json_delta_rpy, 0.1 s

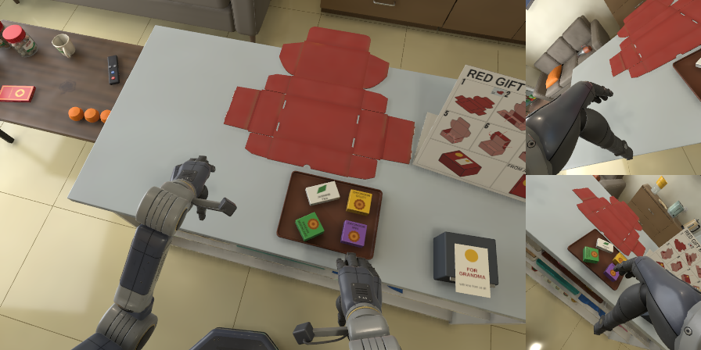R 361 -283 185, 0 0 -100, 100 0 0, 96, tips 15 -12 123, 21 106 124, 4 106 125, -13 107 122, -28 104 102. L 553 32 188, 0 0 -100, -100 0 0, 96, tips 15 12 123, 21 -106 124, 4 -106 125, -13 -107 122, -28 -104 102. Base. Camera 282 -160 952, 39 8 -92, 10 -99 -4

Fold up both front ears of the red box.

{"right": {"position": {"x": 0.4, "y": 0.3, "z": -0.1}}, "left": {"position": {"x": 0.4, "y": 0.9, "z": -0.8}}, "base": {"forward": 15.1, "left": 8.9, "turn_left": -0.6}}
